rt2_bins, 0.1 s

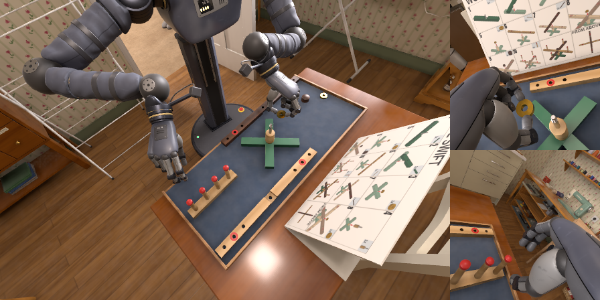R 509 -379 185, 32 -11 -94, 83 -45 33, 46, tips 15 16 124, 24 78 125, 6 77 125, -10 40 66, -21 39 60. L 517 -27 141, 19 -20 -96, -89 -46 -8, 13, tips 17 -26 106, 17 -65 108, 6 -44 67, -10 -41 60, -21 -41 54. Base. Camera 812 -358 659, -50 19 -85, 55 82 -14

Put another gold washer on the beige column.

0 128 128 128 128 128 128 132 128 128 128 128 128 128 128 128 128 128 128 128 128 128 128 127 122 126 127 133 125 225 128 128 128 128 128 128 128 128 128 128 128 128 128 128 128 128 128 128
